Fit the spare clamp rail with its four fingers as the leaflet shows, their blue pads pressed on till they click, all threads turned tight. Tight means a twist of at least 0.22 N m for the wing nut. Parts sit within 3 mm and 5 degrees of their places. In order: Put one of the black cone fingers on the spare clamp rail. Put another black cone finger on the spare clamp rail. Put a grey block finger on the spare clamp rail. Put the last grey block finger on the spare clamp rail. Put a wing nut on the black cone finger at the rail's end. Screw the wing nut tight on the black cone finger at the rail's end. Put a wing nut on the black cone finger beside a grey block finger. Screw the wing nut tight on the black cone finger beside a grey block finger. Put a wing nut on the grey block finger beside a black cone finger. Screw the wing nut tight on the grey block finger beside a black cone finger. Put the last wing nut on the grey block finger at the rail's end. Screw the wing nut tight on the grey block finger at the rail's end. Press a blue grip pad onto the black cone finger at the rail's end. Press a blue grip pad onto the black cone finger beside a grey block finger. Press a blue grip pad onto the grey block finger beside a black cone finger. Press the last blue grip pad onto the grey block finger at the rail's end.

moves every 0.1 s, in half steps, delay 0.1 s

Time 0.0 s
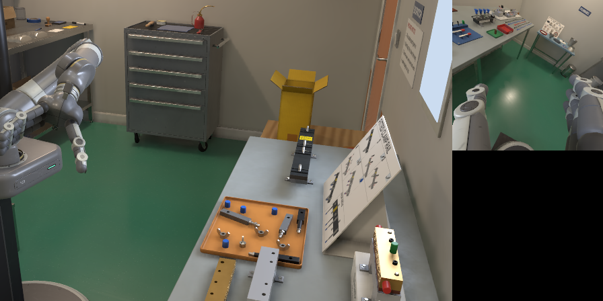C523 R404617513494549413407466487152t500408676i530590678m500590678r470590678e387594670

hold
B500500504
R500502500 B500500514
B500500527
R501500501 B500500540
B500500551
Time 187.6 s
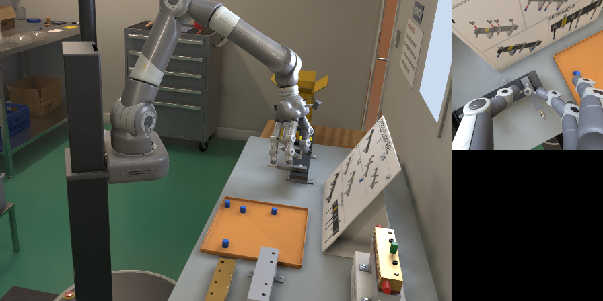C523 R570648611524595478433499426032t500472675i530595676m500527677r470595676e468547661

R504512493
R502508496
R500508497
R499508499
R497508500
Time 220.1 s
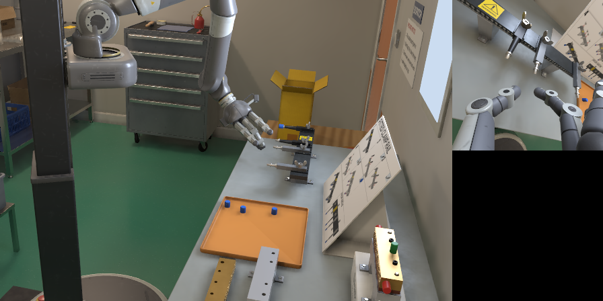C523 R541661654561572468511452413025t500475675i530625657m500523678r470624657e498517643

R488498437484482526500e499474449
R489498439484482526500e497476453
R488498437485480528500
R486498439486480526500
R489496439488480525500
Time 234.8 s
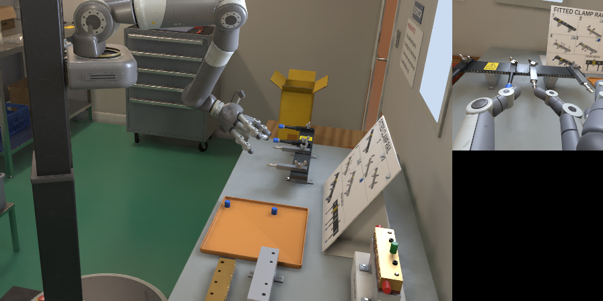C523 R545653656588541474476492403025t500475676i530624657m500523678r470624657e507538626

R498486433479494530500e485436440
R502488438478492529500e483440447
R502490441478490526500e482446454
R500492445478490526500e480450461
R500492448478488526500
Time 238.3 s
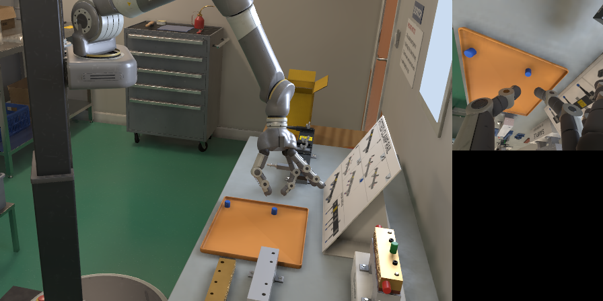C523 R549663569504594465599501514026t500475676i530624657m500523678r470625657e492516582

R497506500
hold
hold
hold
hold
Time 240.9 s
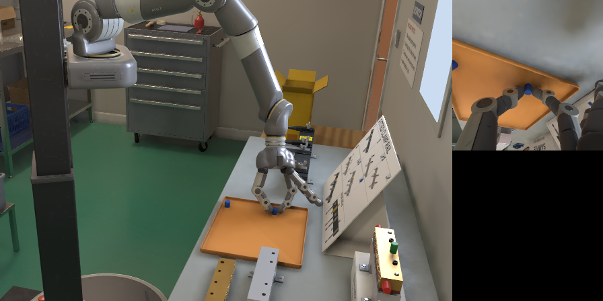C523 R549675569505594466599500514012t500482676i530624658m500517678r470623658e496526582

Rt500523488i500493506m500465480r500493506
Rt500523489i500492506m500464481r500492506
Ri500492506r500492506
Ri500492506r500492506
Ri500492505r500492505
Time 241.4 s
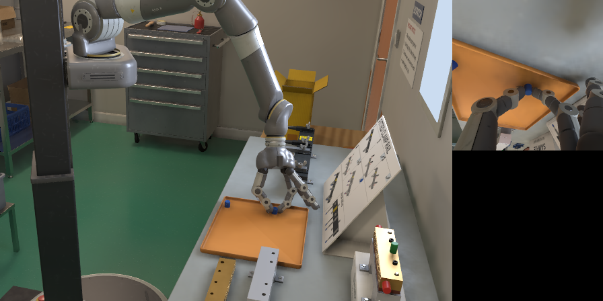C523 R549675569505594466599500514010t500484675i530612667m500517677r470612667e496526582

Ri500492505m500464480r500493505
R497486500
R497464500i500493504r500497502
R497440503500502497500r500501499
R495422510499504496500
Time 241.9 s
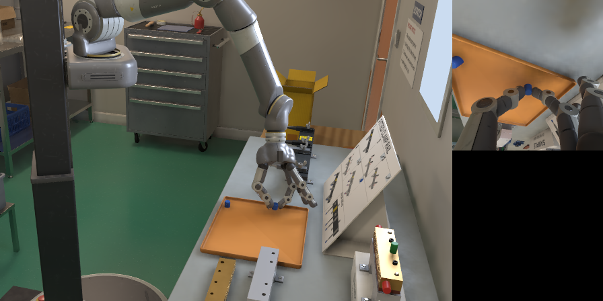C523 R549668570505594465599499513010t500484675i530601674m500517677r470605672e493520582

R494422520500510489500i500497501r500501499
R493434528502518479500r500497501
R492448532502522473500i500498501r500496502
R492460535502524473500i500497501r500495502
R490470536505524473500r500495503
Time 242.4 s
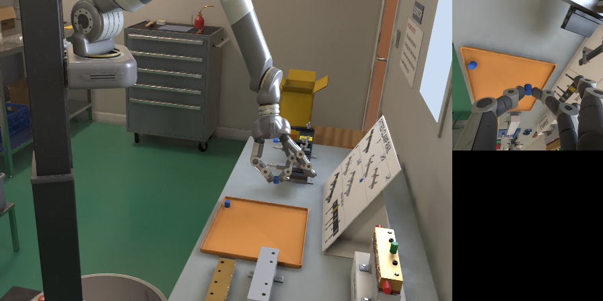C523 R548651577518592465598479496010t500484675i530597675m500517677r470602673e487501592

R490476539505526473500i500497501r500495503e490468539
R490482539508526473500r500495502
R490486542508526473500r500498501
R490490542509526475500
R493494542511526473500t500522490r500498500
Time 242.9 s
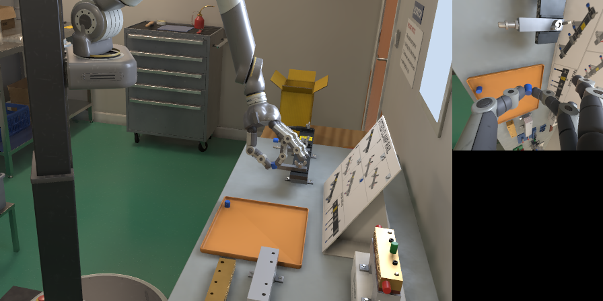C523 R546646589533588465586457471010t500484675i530595676m500517677r470597676e485495601

R490498542512524472500r500499500e502504493
R490500539514524474500r500498500e503508486
R492502541514526474500e507514488
R492504541514526474500
R490504539515524475500
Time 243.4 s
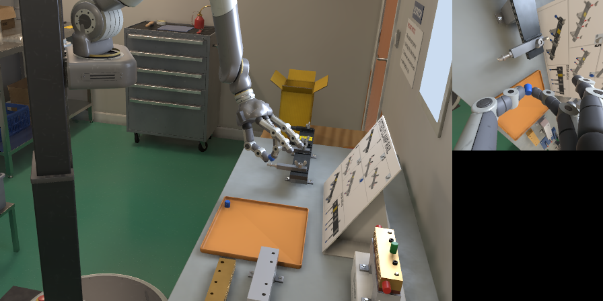C523 R544646600546582466563443447010t500484675i530595676m500516677r470594676e486497598

R492504538518522475500
R492506538518522475500
R490506539518524475500
R492506541519522474500e520534492
R490506539519520474500e522538491
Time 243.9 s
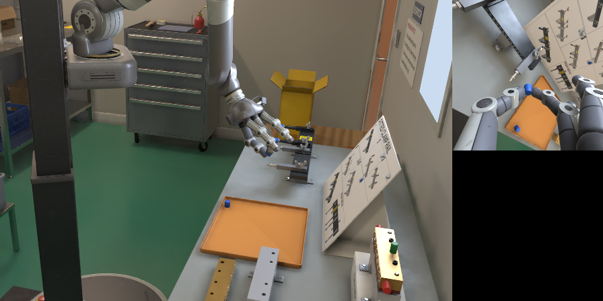C523 R542647612558575468535442426010t500484675i530594676m500516677r470594676e491504597

R492506538519520474500e524540499
R493508539521520475500e525542504
R492508544521518475500e525544504
R489508543522518474500
R489508543524518472500
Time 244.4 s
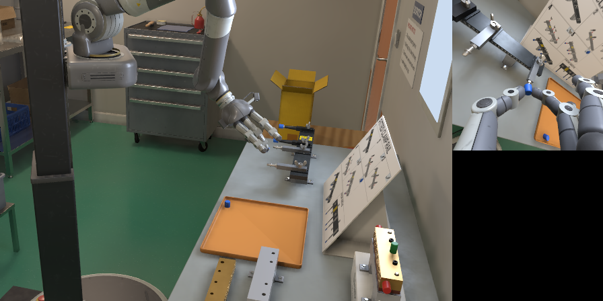C523 R541649623569566471507454412010t500484675i530594676m500516677r470594676e497515598

R491508546524516472500
R493508548522514474500
R491510549522512474500e526566519
R491512555524510472500
R493514556525510471500
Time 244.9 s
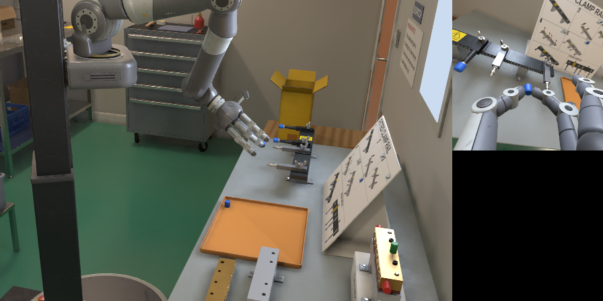C523 R539651637580554475486476404010t500484675i530594676m500516677r470594676e504532604

R495518562524508470500
R501522568522504468500e520594542
R506526562518500472500
R514530547512500481500
R520528528506500489500
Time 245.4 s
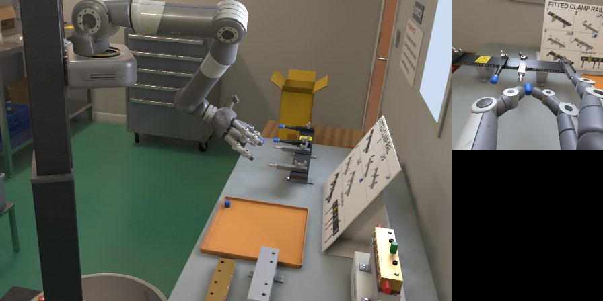C523 R541658654591537480479499402010t500484675i530594676m500516677r470594676e509555615

R524522511
R518516499
R507508496500498500500
hold
hold
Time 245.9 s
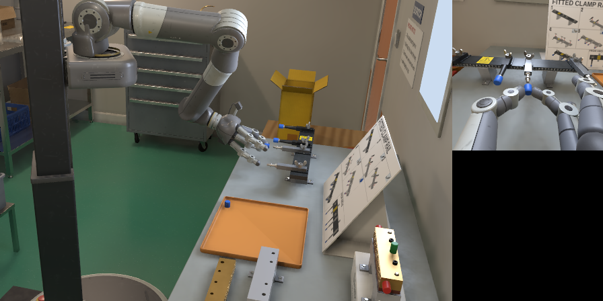C523 R545661655592535481479500402010t500484675i530594676m500516677r470594676e509558617

hold
hold
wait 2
R508500500500506500500
R514502500500512500500
R514502500
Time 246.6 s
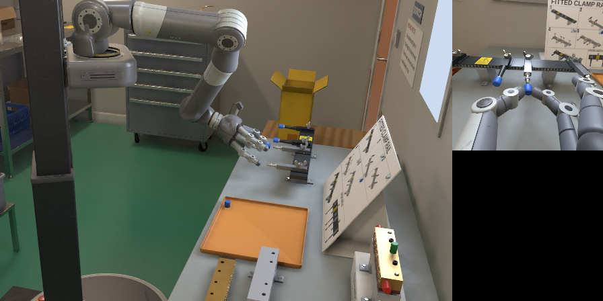C523 R547662655591535477475500403010t500484675i530594676m500516677r470594676e509558617

R510500499501504501500
R509498497
R509498497500500500500
R510500496
R511500495
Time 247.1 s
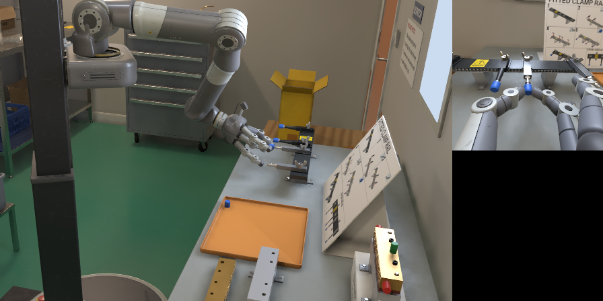C523 R550662655590536475474500404010t500484675i530594676m500516677r470594676e509557617

R511498495
R511500498
R511500498
R511500498
hold
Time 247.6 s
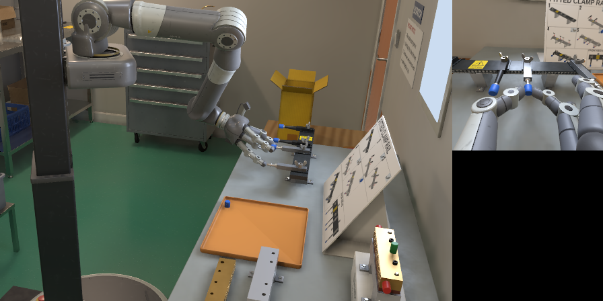C523 R551662654590536475474500404010t500484675i530594676m500517677r470594676e509557617

R510500496
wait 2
R506500497
R501500499
R497500500
R493500501t500521490m500463479
R493500501
hold
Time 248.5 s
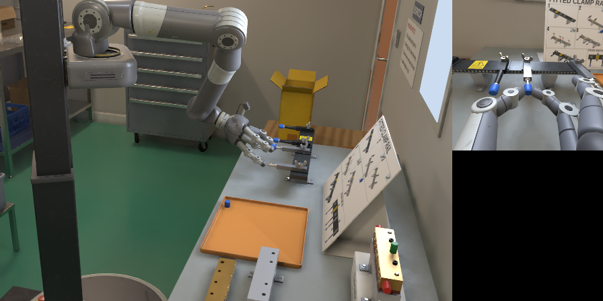C523 R551662654590536475473500404010t500483675i530594676m500516677r470594676e509557617

hold
R497500500t500511496m500480492
R499500499t500499500m500499500
Rt500498500m500501500
Rt500498500m500502500
R500500500t500497499m500503499
Rt500496500i500502499m500503500r500502499
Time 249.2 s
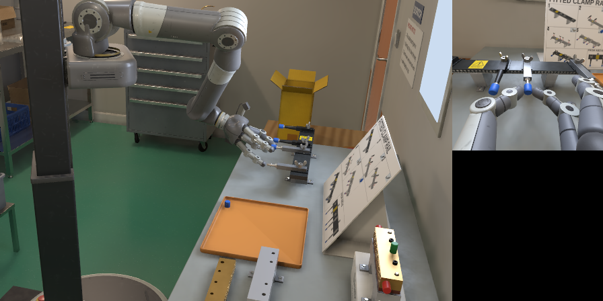C523 R551662654590536475473500404016t500480675i530594676m500519677r470594676e509557617

Rt500496500m500503500
Ri500512494r500512494
R494500500t500497501i500520489r500520489
R480500502i500520488m500501501
R462498503i500515489r500514490e500512494
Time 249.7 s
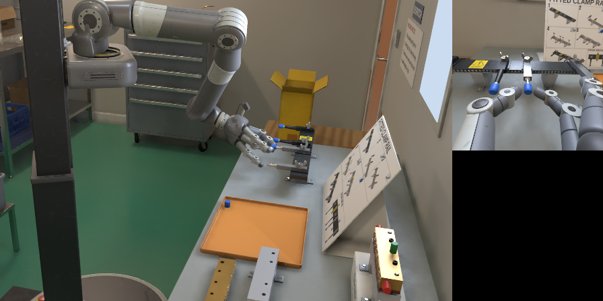C523 R549662655590536475474500404023t500476676i530613666m500522678r470612667e509557618

R451498486496498504500i500510492m500501500r500511491e499506487
R452498466491496511500t500499500i500507494r500509493e499484479
R460498455484492518500
R469498452477488522500i500502498r500503498
R476496457475486523500
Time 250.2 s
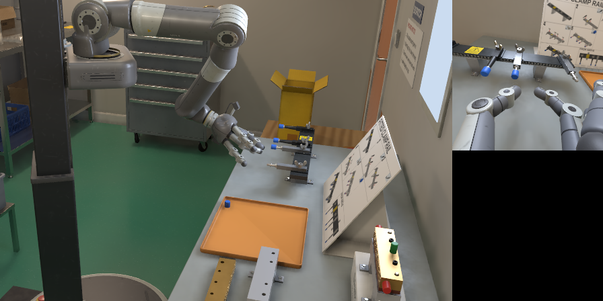C523 R538662646587544476481485403025t500475676i530624658m500523678r470625657e508551613

R479498460475486523500i500501499
R481498460474486522500
R484498466475484520500
R486498467475482520500e492458488
R487498468475482520500
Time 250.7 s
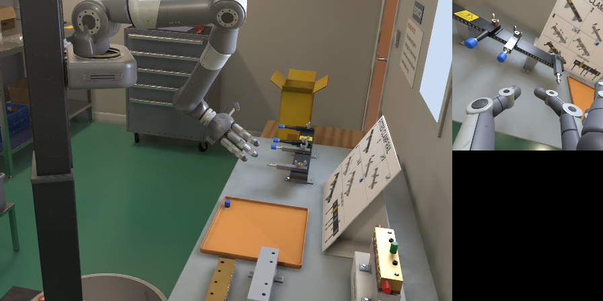C523 R533661636580555477502460409025t500475676i530624657m500523678r470625657e507538610

R487498468474482519500
R488498470475480518500
R488498473477480519500
R488498473477478519500
R488498473475478518500
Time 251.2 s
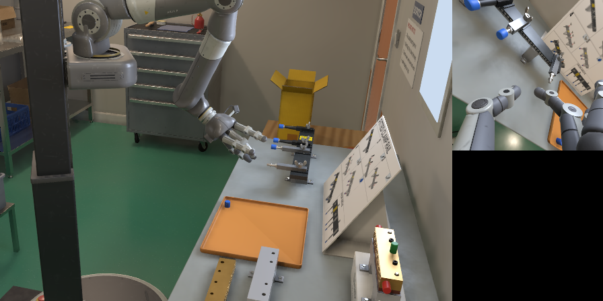C523 R530661628574564479528442424025t500475676i530624657m500523678r470625657e504527610

R491498473477478516500
R491498473477478516500
R490498471477478516500
R490498474477476516500e490470504
R491498476477476516500e490472504
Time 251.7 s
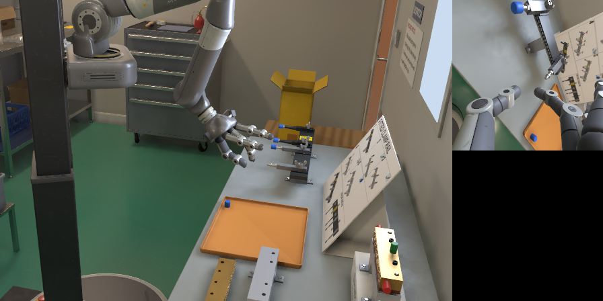C523 R528661620569570479552433448025t500475676i530624657m500523678r470625657e502519612

R491498476480476516500
R490498474480476516500
R490498474478474515500
R491498476480474516500
R492498474480474516500
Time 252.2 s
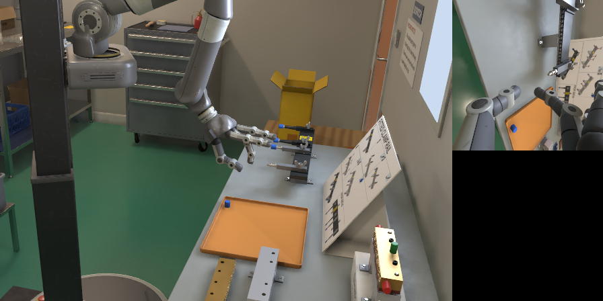C523 R526661614563575481572434477026t500475676i530624657m500523678r470625657e499512615

R490498474480474516500
R490498474481474515500
R491498476481474515500
R492498474481472515500
R491500473483472514500
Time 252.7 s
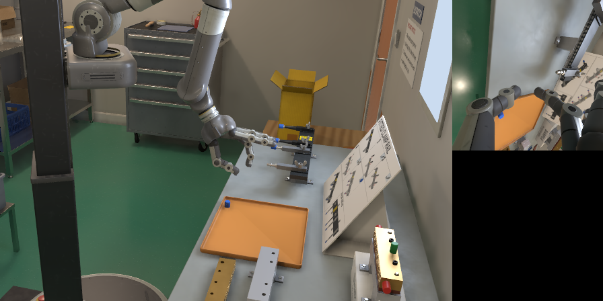C523 R524661607556581482583445511026t500475676i530624657m500523678r470625657e496507618

R490500474484472515500
R490498474484472515500
R491498473484472515500
R490498471484472515500
R490498471484470515500
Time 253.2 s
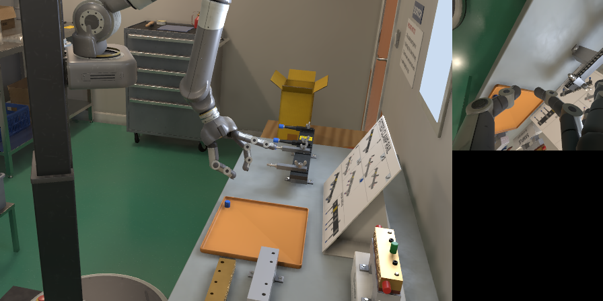C523 R521661599549585483582461542026t500475676i530624657m500523678r470625657e494503620

R490498471487470515500
R490500471487470515500
R488500470487470515500
R490500471487470515500
R491498470488470517500
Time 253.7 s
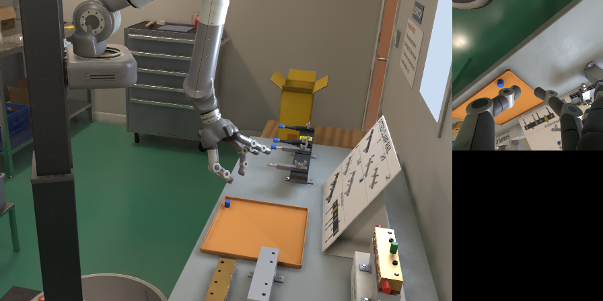C523 R519661591541590485569479569026t500475676i530624657m500523678r470625657e493501619

R490498469490470515500
R488500467490470515500
R488500467490468515500
R488500464491468514500
R486502461493474512500
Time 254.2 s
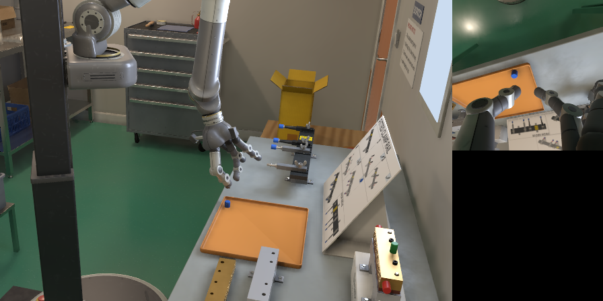C523 R516661582532594487546496589026t500475676i530624657m500523678r470625657e492500615

R486504459495480510500e496500460
R490512471e501508466
R495518489500498503500
R497512500
R499504501
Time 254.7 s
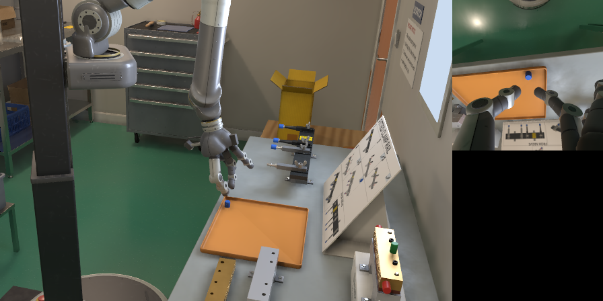C523 R514664576528595488538500593026t500475676i530624657m500523678r470625657e492502609

hold
hold
hold
hold
R497500500
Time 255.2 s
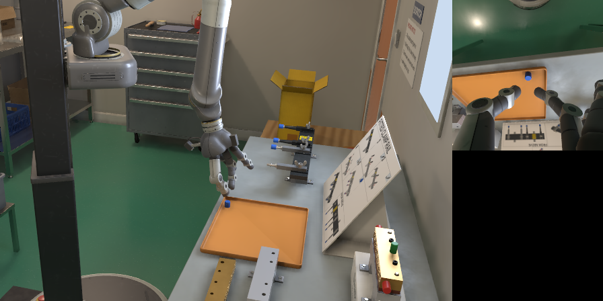C523 R514664576528595488538500592026t500475676i530624657m500523678r470625657e492502609

hold
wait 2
R499490499500496500500
R499480499500492500500
R496482498501486499500
R499490499501480499500
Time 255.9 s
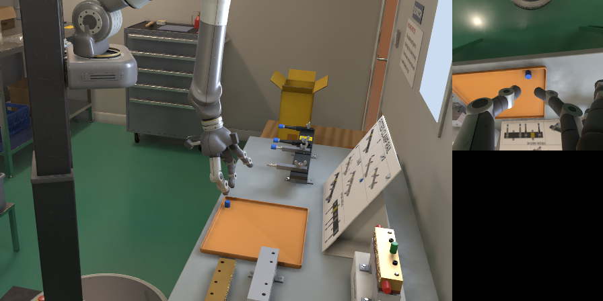C523 R514661576529595489534500594026t500475676i530624657m500523678r470625657e490500608

R499502499500474500500
R499510499500472500500
R497514500500480500500
R499514499500490500500
R499510499
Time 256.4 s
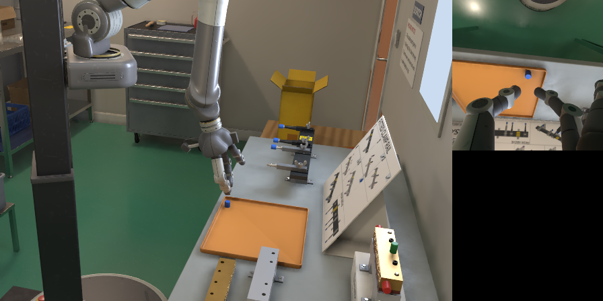C523 R514663576530595496514500599026t500475676i530624657m500523678r470625657e491502604

hold
hold
R497500500
hold
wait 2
R497512500500498497500
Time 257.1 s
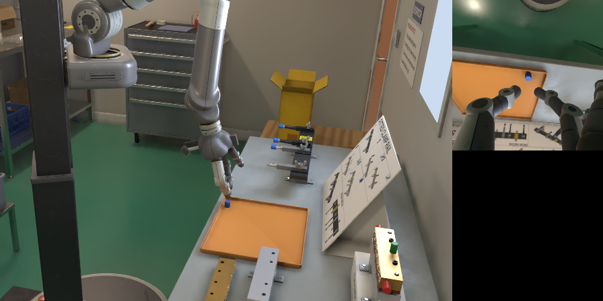C523 R514664576530595496513500599026t500475676i530624657m500523678r470625657e492503604

R500524500
R500532500
R500534500
R499530499
R497526500
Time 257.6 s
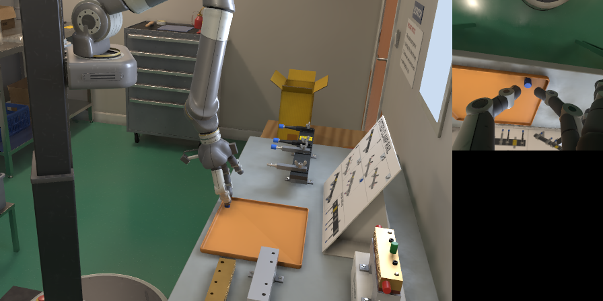C523 R514672576531595496512500599026t500475676i530624657m500523678r470625657e497511604

R497518500
R500512500
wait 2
R497500500
hold
Rt500504500m500497500
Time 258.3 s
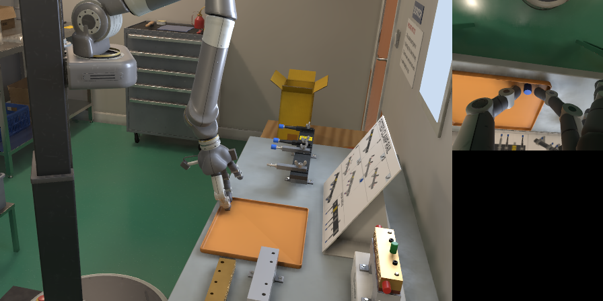C523 R514675576532595496512500599025t500475676i530624657m500523678r470625657e498514604

Rt500505500m500496500
Rm500496500
Rt500505500m500496500
Rt500505500m500496500
Rt500505500m500496500
Rt500504499m500494498
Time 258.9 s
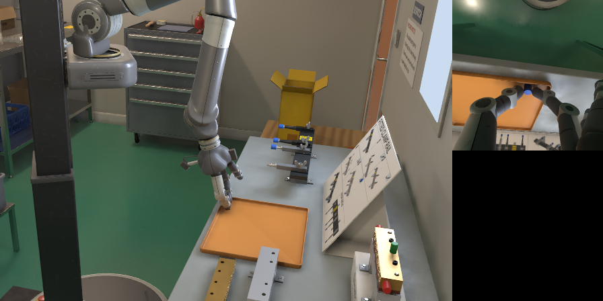C523 R514675576532595496512500599015t500481676i530624657m500518678r470625657e498514604

Rt500512494i500494505m500480491r500496503
Rt500521490i500493506m500467483r500493506
Rt500523488i500492506m500464480r500493506
Rt500523489i500492506m500464480r500492506
Ri500492506r500492506
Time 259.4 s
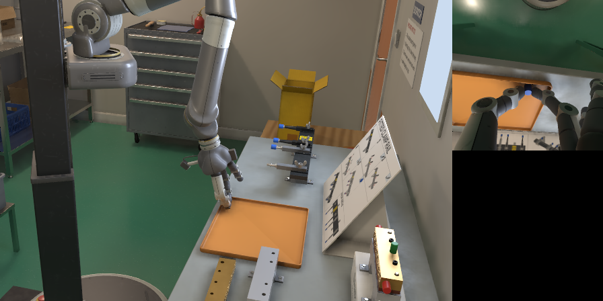C523 R514675576532595496512500599010t500483675i530617663m500517677r470618663e498514604

Ri500492505r500492506
Ri500492505r500492505
Ri500492505r500492505
R497496500i500492505
R497480500i500492504r500494503
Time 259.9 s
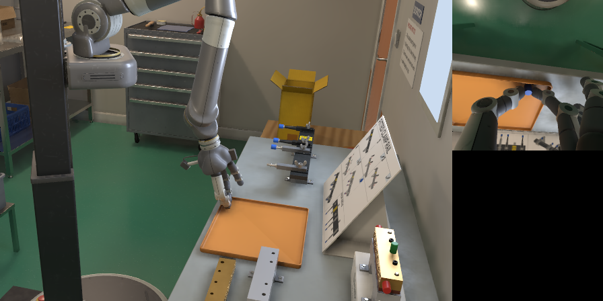C523 R514675576532595496512500599010t500484675i530605671m500517677r470606671e498514604

R499464501500502500500i500493504
R501464507503512497500i500494503r500495502
R504470516506522492500r500495502
R505480517509530489500
R504488516510534488500r500496502
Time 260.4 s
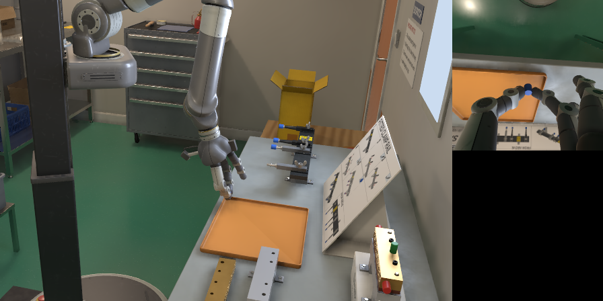C523 R515667578535594495524496597010t500484675i530596676m500517677r470598675e494506605

R504492513510534488500
R502492514513532488500
R502494514513530488500
R504496513513530488500
R502496514513532488500
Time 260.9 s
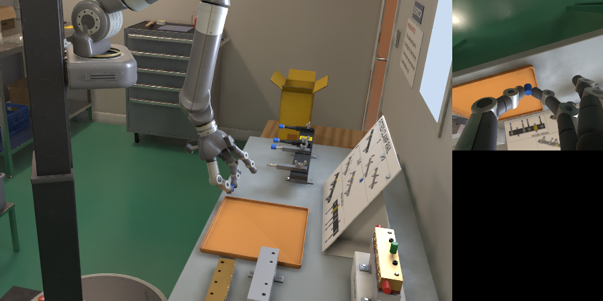C523 R516665582543590493552482583010t500484675i530595676m500517677r470595677e493505602

R502496514513530488500
R502496514515530486500
R502496514515530486500
R504498513516530488500
R504498513516528488500
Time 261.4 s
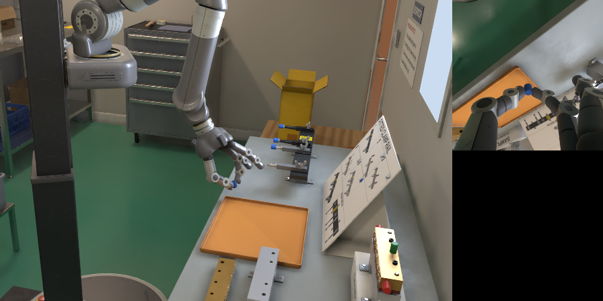C523 R518664587551585491571464561010t500484675i530595676m500517677r470594677e492507597

R502498514516528488500
R502498514517528486500
R502498514519528488500
R502498511519528488500
R504498513519528485500
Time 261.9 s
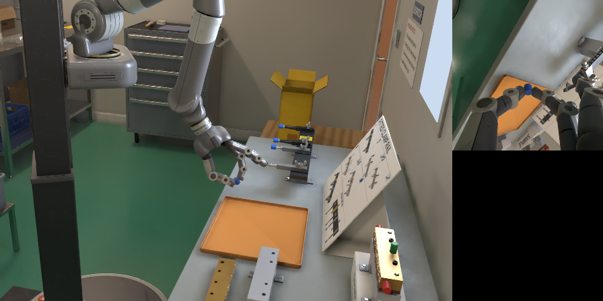C523 R519663590558581489579448532010t500484675i530595676m500517677r470594677e492510590

R504498513520528487500
R502500511519526488500
R502500511520526487500
R501500513522526488500e490526457
R502498511522526488500
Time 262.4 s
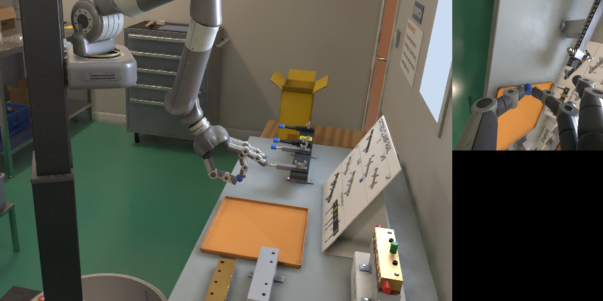C523 R521663594564576488576435499010t500484675i530595676m500517677r470594677e490516580

R502498511522526485500
R501500513522526485500
R502500514523524487500
R504500513523524487500
R502500511523524487500
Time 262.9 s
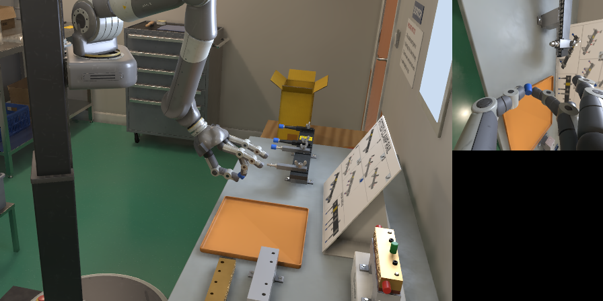C523 R522663597570570487564431466010t500484675i530595676m500517677r470594677e488524569

R502500511523524487500
R502498511523522487500
R504498513525522485500
R504500513525522485500
R504500513525522485500
